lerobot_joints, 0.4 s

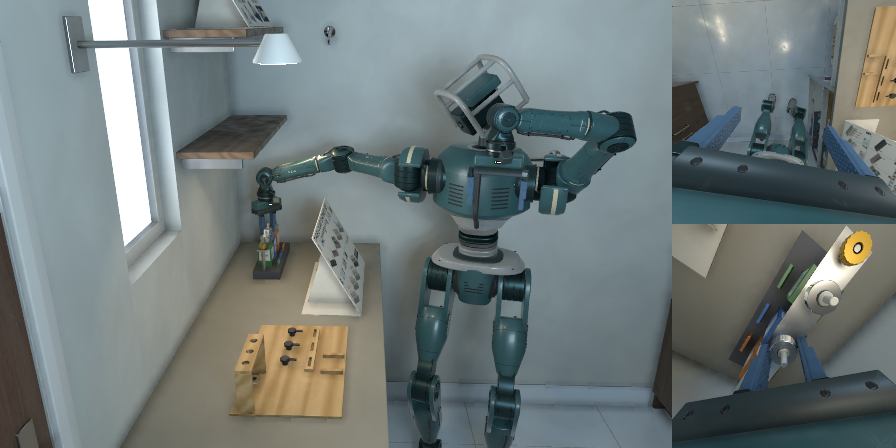R joints 90 123 -107 54 -79 76 -135, -24 -782 942, 1 0 -100, 90 -44 1, 36. L joints 134 22 -103 88 -50 97 -116, 411 68 1261, 0 0 -100, 0 -100 0, 110. Torso joints 445. Base. Camera 1791 144 1683, -89 -32 -34, -33 94 -1
{"right_j1.pos": 89.6, "right_j2.pos": 123.1, "right_j3.pos": -106.6, "right_j4.pos": 53.6, "right_j5.pos": -79.2, "right_j6.pos": 76.2, "right_j7.pos": -134.5, "right_grip.pos": 32, "left_j1.pos": 133.6, "left_j2.pos": 22.0, "left_j3.pos": -102.6, "left_j4.pos": 87.9, "left_j5.pos": -50.2, "left_j6.pos": 96.7, "left_j7.pos": -116.1, "left_grip.pos": 100, "t1.pos": 445.4, "forward.pos": 0.0, "left.pos": 0.0, "turn_left.pos": 0.0}

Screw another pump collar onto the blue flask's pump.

{"right_j1.pos": 89.1, "right_j2.pos": 123.1, "right_j3.pos": -106.0, "right_j4.pos": 53.6, "right_j5.pos": -79.1, "right_j6.pos": 76.7, "right_j7.pos": -131.2, "right_grip.pos": 25, "left_j1.pos": 133.8, "left_j2.pos": 21.8, "left_j3.pos": -102.4, "left_j4.pos": 87.3, "left_j5.pos": -50.0, "left_j6.pos": 97.2, "left_j7.pos": -116.3, "left_grip.pos": 100, "t1.pos": 441.8, "forward.pos": 0.1, "left.pos": 0.1, "turn_left.pos": 0.0}
